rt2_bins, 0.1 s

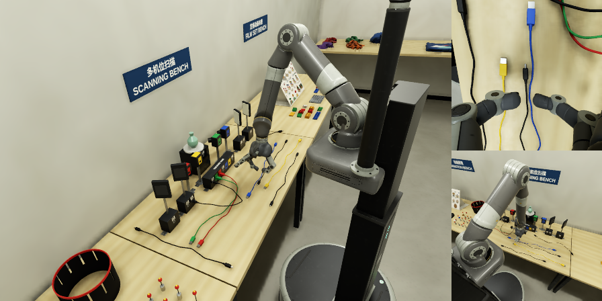R 457 51 67, 1 9 -100, 98 21 3, 18, tips 0 -21 158, 30 124 157, 0 19 160, -30 125 157. Base. Camera -272 1027 956, 60 -60 -52, -74 -67 -8

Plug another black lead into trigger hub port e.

0 127 131 122 125 126 131 216 128 127 128 128 128 128 128 129 128 128 128 128 128 128 128
